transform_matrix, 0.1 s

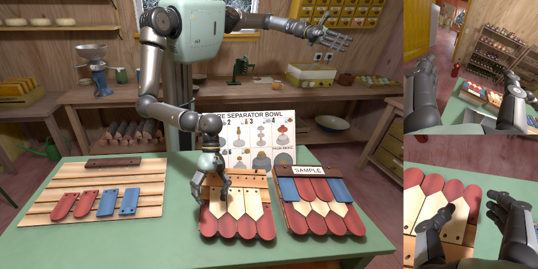R 611 -442 136, 40 -37 -84, -49 -86 15, 60, tips 0 -40 145, 23 38 146, 0 38 147, -23 39 146. L 626 264 542, 84 -54 -7, -50 -81 30, 126, tips 0 76 145, 23 -74 147, 0 -74 147, -23 -74 147. Base. Camera 902 -771 654, -60 59 -54, 70 72 0
right matrix: 0.776 -0.488 0.399 0.611 -0.348 -0.860 -0.374 -0.442 0.525 0.151 -0.837 0.136; gripper: 0.060; thumb: 0.000 -0.040 0.145; index: 0.023 0.038 0.146; middle: 0.000 0.038 0.147; ring: -0.023 0.039 0.146
left matrix: 0.220 -0.496 0.840 0.626 0.220 -0.813 -0.539 0.264 0.950 0.303 -0.070 0.542; gripper: 0.126; thumb: 0.000 0.076 0.145; index: 0.023 -0.074 0.147; middle: 0.000 -0.074 0.147; ring: -0.023 -0.074 0.147
base: 0.000 0.000 0.000

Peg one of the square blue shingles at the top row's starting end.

right matrix: 0.773 -0.468 0.427 0.577 -0.327 -0.872 -0.364 -0.484 0.543 0.142 -0.828 0.133; gripper: 0.061; index: 0.023 0.039 0.146; ring: -0.023 0.040 0.146
left matrix: 0.219 -0.496 0.840 0.626 0.219 -0.814 -0.538 0.264 0.951 0.302 -0.070 0.542
